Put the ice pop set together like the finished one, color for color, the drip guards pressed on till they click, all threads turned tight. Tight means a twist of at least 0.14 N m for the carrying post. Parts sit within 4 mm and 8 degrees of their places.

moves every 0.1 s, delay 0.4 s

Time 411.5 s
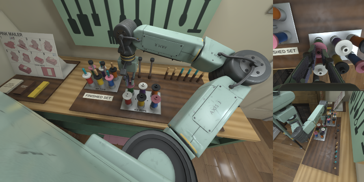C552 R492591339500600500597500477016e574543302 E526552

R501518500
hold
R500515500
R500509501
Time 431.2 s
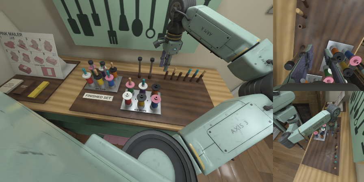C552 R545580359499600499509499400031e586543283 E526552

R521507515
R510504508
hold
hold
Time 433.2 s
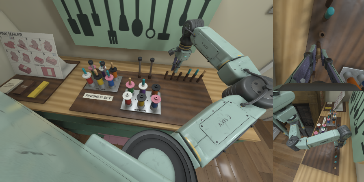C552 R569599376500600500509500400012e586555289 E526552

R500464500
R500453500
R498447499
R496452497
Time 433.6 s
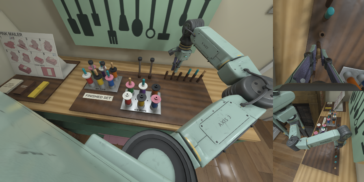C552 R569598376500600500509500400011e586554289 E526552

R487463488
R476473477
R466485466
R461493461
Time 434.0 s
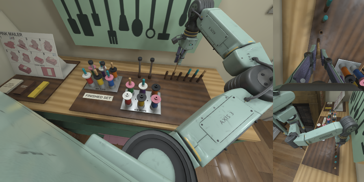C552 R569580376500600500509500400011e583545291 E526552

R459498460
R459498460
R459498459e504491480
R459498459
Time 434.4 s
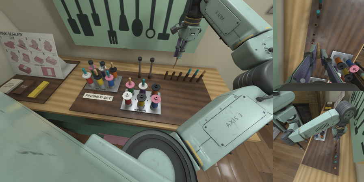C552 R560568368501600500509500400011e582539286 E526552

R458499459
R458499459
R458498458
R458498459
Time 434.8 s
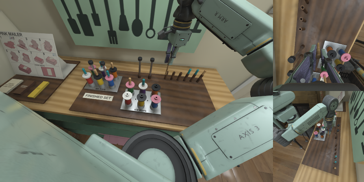C552 R543567351501600500509500400011e585536277 E526552

R459500460
R462502463e498500507
R472505472e501507511
R483508483
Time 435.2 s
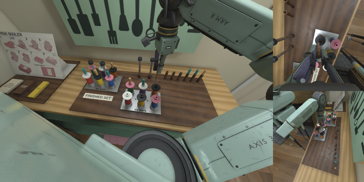C552 R526566334501600501509500400011e585532271 E526552

R492506493
hold
R500501500
hold
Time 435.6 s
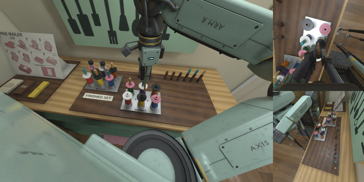C552 R511567319501600501509500400011e584530273 E526552

hold
R500502499
R500504499
R500507499
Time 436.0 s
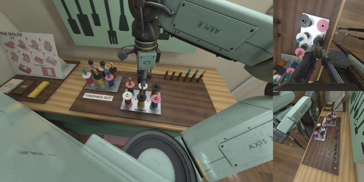C552 R509568317500600500509500400011e584530273 E526552

R500510500
R500518500
R501526500
R501533500
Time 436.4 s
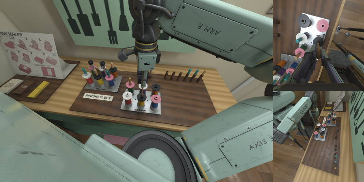C552 R509569317500600500509500400011e584531273 E526552

R501534500
R500526500
R500516500
R500508500
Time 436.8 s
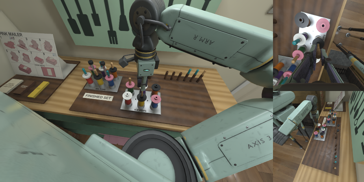C552 R509576317500600500509500400011e585534273 E526552

R500504500500500500515
hold
R500503500
R500499500
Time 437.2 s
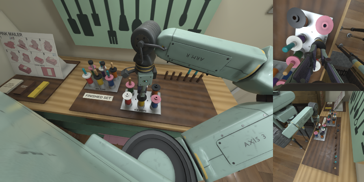C552 R509587317500600500509500400011e587538274 E526552

hold
hold
hold
hold
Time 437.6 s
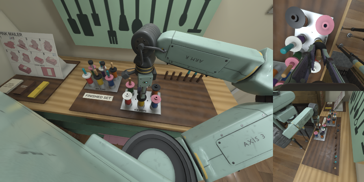C552 R509589317500600499509499400023e587538274 E526552

hold
R500492500
R500483500500500500504
R501471500
R503464502
R512468508
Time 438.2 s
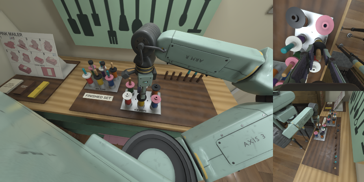C552 R509588317500600500509500400026e587538274 E526552

R522479515
R534492524e507509492
R541502528
R546506530
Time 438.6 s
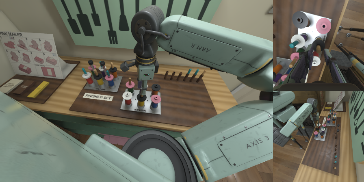C552 R509577317500600500509500400030e586535273 E526552

R545507530
R545508531e505505493
R545508530e501496491
R546508530e501499495
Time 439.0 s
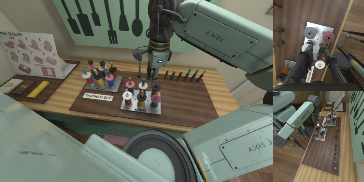C552 R522572326500600499509499400030e588538271 E526552

R546508531
R545508531
R545508531
R545508531
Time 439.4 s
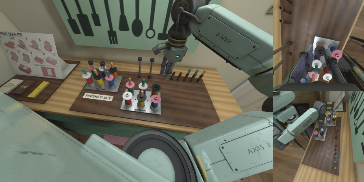C552 R541576338499600499509499400030e591541268 E526552

R545508531
R545508531
R546508531
R544508531
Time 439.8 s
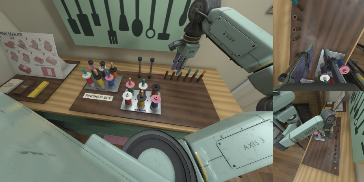C552 R560579351499600499509499400030e591545271 E526552

R541508529
R531508522
R520507514
R510504508
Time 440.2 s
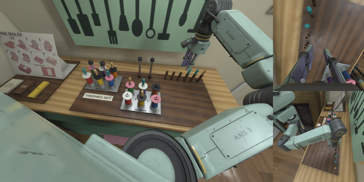C552 R579582363499600499509499400030e589548279 E526552

hold
hold
hold
R500505500
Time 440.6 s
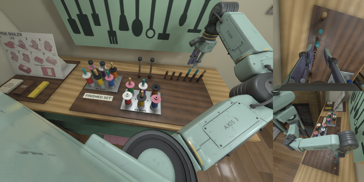C552 R592585372499600499509499400030e586549287 E526552

R499513500
R500524500
R500530500
R500527500
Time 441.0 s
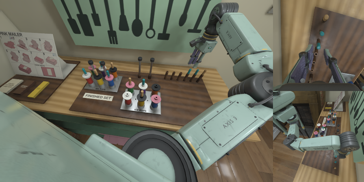C552 R593585373500600499509499400030e586550287 E526552

R499519500501500500470
R500510500
R500504500500500500500
hold
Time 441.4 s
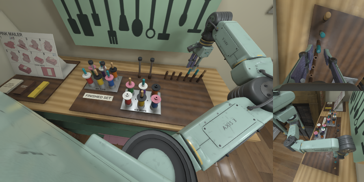C552 R593594373500600499509499400030e588554286 E526552

hold
hold
hold
hold
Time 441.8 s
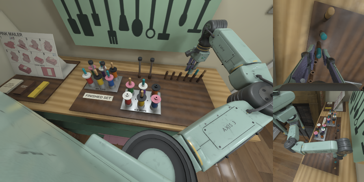C552 R593599373500600500509500400018e589556285 E526552

R500492500
R500482500
R500468500
R500458500
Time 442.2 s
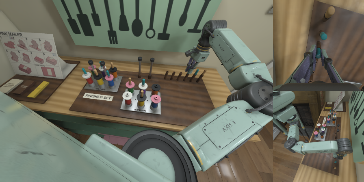C552 R593599373500600500509500400012e589556285 E526552

R499457500
R497462497
R487474489
R477483480
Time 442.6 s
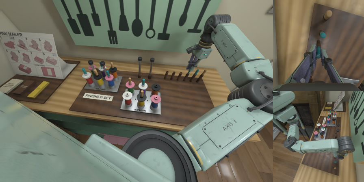C552 R593592373500600500509500400012e588553286 E526552

R468490471
R463492466
R460493464
R459494463
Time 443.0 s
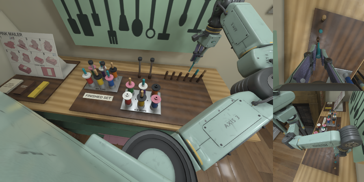C552 R591577371500600500509500400012e585545286 E526552

R459494463
R460494464
R460494464
R460494464
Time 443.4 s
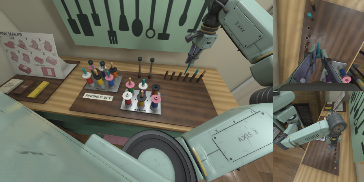C552 R576573358501600501509501400012e589543274 E526552

R459494463
R458494463
R459494463
R459494464
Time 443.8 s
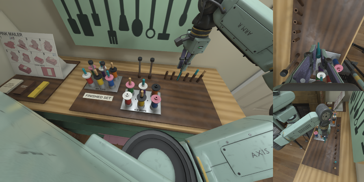C552 R559570343501600501509501400012e591540265 E526552

R461495465
R465497468
R475503477
R486507488e499497496
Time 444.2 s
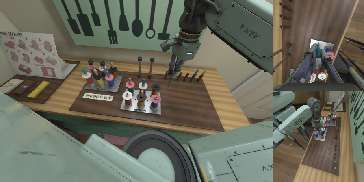C552 R542568328501600501509500400012e590537258 E526552

R494506496
hold
hold
R500500500
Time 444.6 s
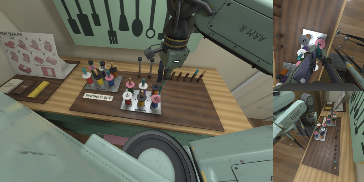C552 R529567316501600501509500400012e589533255 E526552

R500501500
R500503499
R500507499
R500513499
R500520500
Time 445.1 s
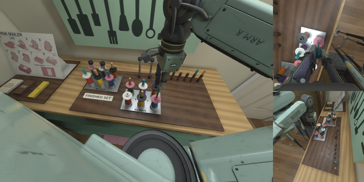C552 R527568315500600500509500400012e589533254 E526552

R500531500
R500539500
R501534500
R501522500
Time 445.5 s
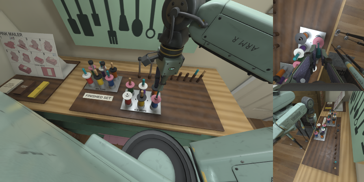C552 R527572314500600500509500400012e590534254 E526552

R500512500
R500505500500500500514
R500503500
hold
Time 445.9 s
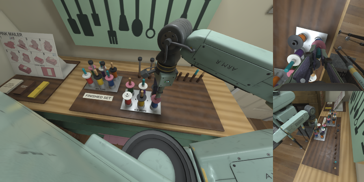C552 R527586314500600500509500400012e592540254 E526552

R500500500
hold
hold
hold
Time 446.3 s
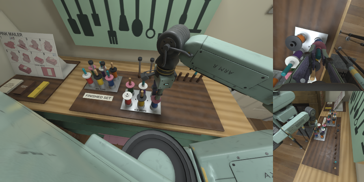C552 R527588314500600500509500400018e593541254 E526552

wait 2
R500491500
R500482500500500500504
R500472501
R503469502e494487498
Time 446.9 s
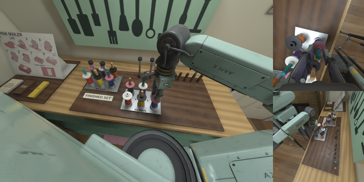C552 R527588314500600500509500400026e593541255 E526552

R514475509
R526486516
R538497524
R545502528
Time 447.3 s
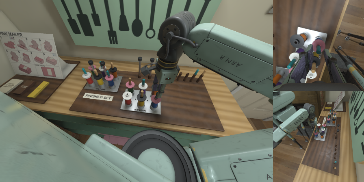C552 R527580315500600500509500400030e592539255 E526552

R548504530
R550505531
R550506531e500500502
R550505531e497491501
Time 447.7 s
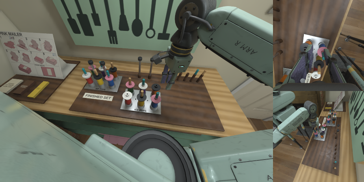C552 R539574322500600499509499400030e592539254 E526552

R549504530e497494508
R550504532
R550505532
R549505531
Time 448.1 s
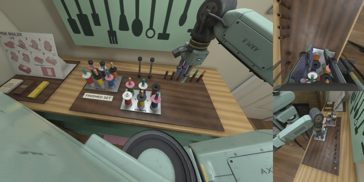C552 R559576334499600499509499400030e593543256 E526552

R550505531
R549505531
R550505532
R549505531
